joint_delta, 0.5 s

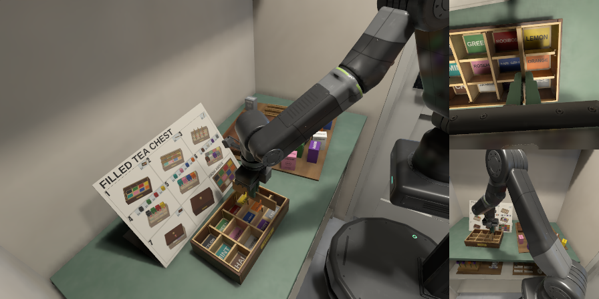R joints -42 49 74 -3 54 54, 539 329 111, 6 -1 -100, -18 -98 0, 4. Torso joints 473. Base. Camera 348 755 667, 41 -65 -64, -89 -45 -11

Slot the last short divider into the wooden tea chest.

R499511505503487500496 B500500500
